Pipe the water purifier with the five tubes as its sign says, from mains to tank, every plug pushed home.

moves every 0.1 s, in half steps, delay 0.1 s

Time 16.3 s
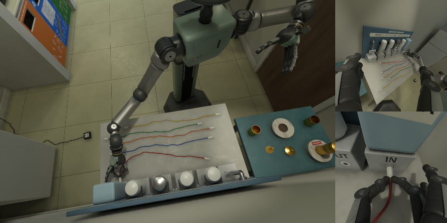C566 R413773260499560420404476483001t500488644i523577645m500507646r477577646e443745386 L609652375444536425417470547126t500576645i523426647m500426647r477426647e684674476

R507504472t500505499i500509496m500492498r500509495
R505504484i500510494r500511494
R502504495i500509494r500510494
R499504504i500508495r500508495
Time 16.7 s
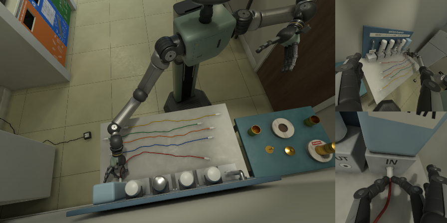C566 R413772259498560420404476484002t500487644i523586641m500507645r477585641e443745385 L609652375444536425417470547126t500576645i523426647m500426647r477426647e684674476

R498504513
R499502511i500503498r500503498
Rr500502499
R500502506i500501499
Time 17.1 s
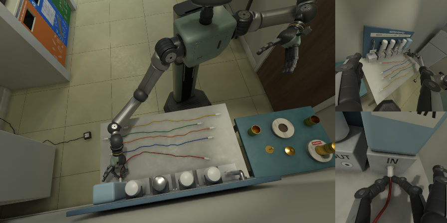C566 R414772260499559420405475483002t500488645i523593636m500508647r477593637e443746387 L610653374445536425417469546126t500576645i523426647m500426647r477426647e684674476

hold
hold
R499502504t500501499i500503498m500497498r500502498
R499500504t500495500i500506496m500507499r500506495
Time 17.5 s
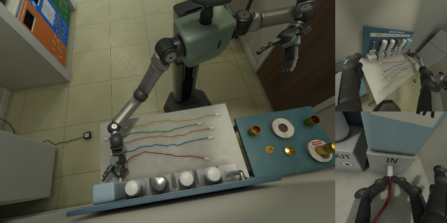C566 R413772260499559419405476483002t500488645i523594636m500507647r477594636e443746387 L610652374445536425417469547126t500576645i523426647m500426647r477426647e684674476

R499498504t500490500i500507494m500513500r500508494
R498494507t500490500i500505496m500514500
R499484511i500502498m500509501
R499472515t500497500i500503497
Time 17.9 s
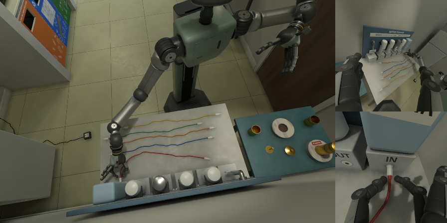C566 R413772261499560420404476483019t500480645i523600632m500517646r477601630e443746388 L609652374444536425417470547126t500576645i523426647m500426647r477426647e684674476

R496454527500506500500
R494444538499514498500i500503497
R496456544496532495500e519528538
R497474546494548494500
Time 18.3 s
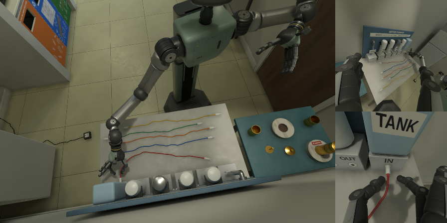C566 R412764266495560420404476488026t500477645i523600631m500521647r477602630e443748391 L609652374444536425417469547126t500576645i523426647m500426647r477426647e684674476

R500488544496558493500
R499494540496562493500
R498500539496562493500e480502547
R497504539494562494500e440474533
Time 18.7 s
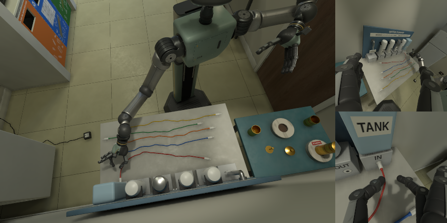C566 R411760275467558425406482528026t500477645i523600631m500521647r477602630e450755401 L610652374444536425417469547126t500576645i523426647m500426647r477426647e684674476

R496506537494562494500e413446506
R496510537495562491500e403420476
R495512535496562493500e410408448
R495512534496562493500
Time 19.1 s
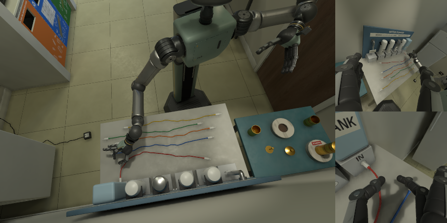C566 R411762283441558444427491568026t500477645i523600631m500521647r477602630e435745404 L610652374444536425417469547126t500576645i523426647m500426647r477426647e684674476

R495512534496562493500
R494508532496560495500
R493506528496552495500
R493504523496544495500
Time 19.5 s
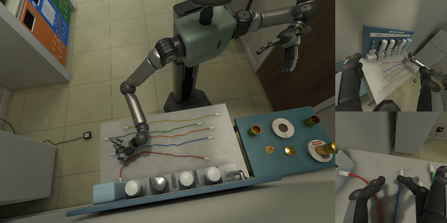C566 R411766291425561473464497593026t500477645i523600631m500521647r477602630e425730389 L610652374445536425417469547126t500576645i523426647m500426647r477426647e684674476

R496504518497532497500
R498502511499520496500
hold
R501498502500502500500
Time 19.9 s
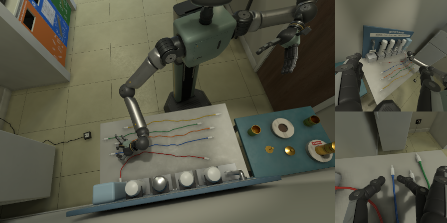C566 R409767295423563491488500599026t500477645i523600631m500521647r477602630e426727383 L610652374444536425417469547126t500576645i523426647m500426647r477426647e684674476

hold
R501496502
hold
hold
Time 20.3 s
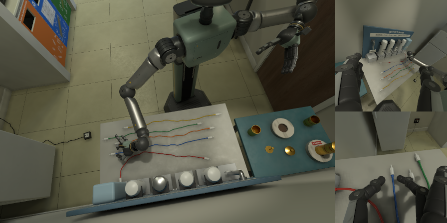C566 R410767295423563491489500599026t500477645i523600631m500521647r477602630e426727383 L610652374444536425417470547126t500576645i523426647m500426647r477426647e684674476

R492510503t500502500i500502498m500498500
R484524503500498500500t500503499m500495498
R476540504500496500500t500509497i500500499m500485495r500497502
R473548503500494500500t500501500i500503497m500498500r500500499
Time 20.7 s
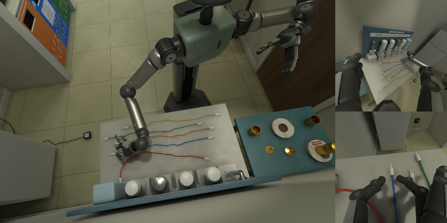C566 R408770295423563491488500599023t500479645i523600632m500519646r477602630e427729383 L610652374444536425417469547126t500576645i523426647m500426647r477426647e684674476

R478548503500494500500t500507498i500502498m500491497r500498502
R484544503t500497501i500504496m500507502r500503498
R492538503m500506502
R496528501t500498502i500505496m500503503r500501499
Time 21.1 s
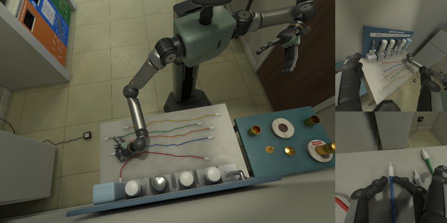C566 R403780295423563489485500599010t500483643i523598633m500511644r477602630e430735387 L609652374444536425417469547126t500576645i523426647m500426647r477426647e684674476

R499520503t500501502m500498501
Rt500501502m500495500
Rt500502502m500495500
Rt500502501m500495500
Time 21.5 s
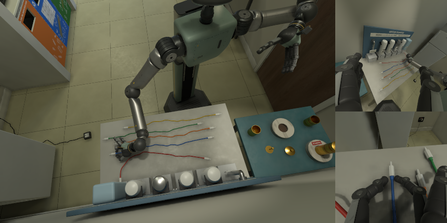C566 R403782295423562488484500599011t500485644i523601631m500514647r477605627e431736386 L610652375444536425417469547126t500576645i523426647m500426647r477426647e684674476

Rt500503501m500495500
R496520508501502497500t500503501m500495500
Rt500504501m500499500
Rt500503499i500501499m500493497r500497503
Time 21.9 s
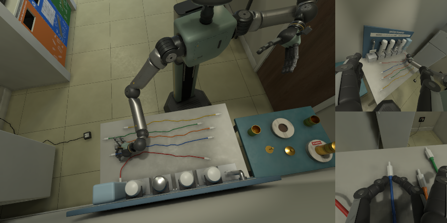C566 R403782294423562487484501599005t500487645i523601630m500509647r477605627e431736387 L610653375444536425417469547126t500576645i523426647m500426647r477426647e684674476

Rt500512495i500498501m500480490r500494505
Rt500519490i500495504m500470482
Rt500521490i500493505m500469481
Ri500495504
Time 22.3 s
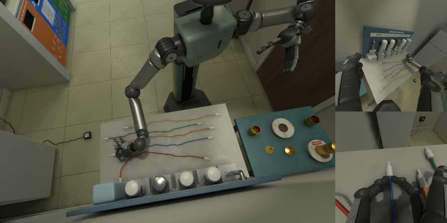C566 R403782294423562487484501599002t500487645i523597634m500507646r477605627e431736387 L610653375444536425417469547126t500576645i523426647m500426647r477426647e684674476

Ri500497502
Ri500499501
Ri500499501
Ri500498501
